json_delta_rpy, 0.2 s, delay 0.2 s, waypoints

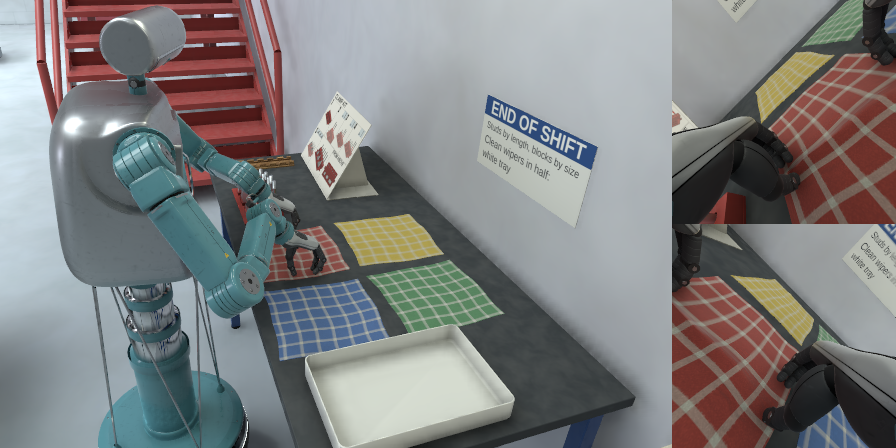R 414 -106 16, 1 1 -100, 100 3 1, 41, tips 15 18 125, 21 73 125, 4 74 126. L 408 111 14, 1 0 -100, -100 -2 -1, 18, tips 16 -32 123, 21 -64 125, 4 -66 125. Base. Camera 105 -1269 834, 28 83 -49, 95 -31 2

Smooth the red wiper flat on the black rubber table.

{"right": {"position": {"x": -1.4, "y": -0.6, "z": 0.0}, "rotation": {"roll": -0.5, "pitch": 2.0, "yaw": 0.0}, "grip": 0.33, "thumb": {"thumb_x": 0.3, "thumb_y": 6.3, "thumb_z": -0.2}, "index": {"index_x": 0.0, "index_y": -1.9, "index_z": -0.1}, "middle": {"middle_x": 0.0, "middle_y": -1.9, "middle_z": -0.7}}, "left": {"position": {"x": 2.6, "y": 0.4, "z": 1.8}, "rotation": {"roll": -0.1, "pitch": 2.8, "yaw": 0.0}, "grip": 0.35, "thumb": {"thumb_x": -0.3, "thumb_y": 9.7, "thumb_z": 0.7}, "index": {"index_x": 0.0, "index_y": -9.0, "index_z": 0.5}, "middle": {"middle_x": 0.0, "middle_y": -6.5, "middle_z": 0.5}}, "base": {"forward": 0.0, "left": 0.1, "turn_left": 0.0}}
